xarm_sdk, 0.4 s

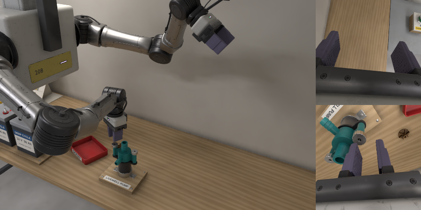R 351 28 182, 0 0 -100, -90 44 0, 28. L 699 129 593, 82 0 -57, 0 -100 0, 94. Base. Camera 865 -691 808, -37 80 -48, 89 44 5
right.set_servo_cartesian([351.5, 28.0, 181.9, -179.8, 0.0, -116.4])
right.set_gripper_position(254)
left.set_servo_cartesian([699.3, 128.7, 593.2, 179.8, -55.2, 0.1])
left.set_gripper_position(850)
base.move(0.0, 0.0, 0.0)

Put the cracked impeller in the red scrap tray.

right.set_servo_cartesian([311.0, 107.8, 151.2, -179.9, 0.0, -116.4])
left.set_servo_cartesian([699.0, 129.4, 593.1, 179.9, -55.1, 0.1])
base.move(-0.2, -0.1, 0.0)
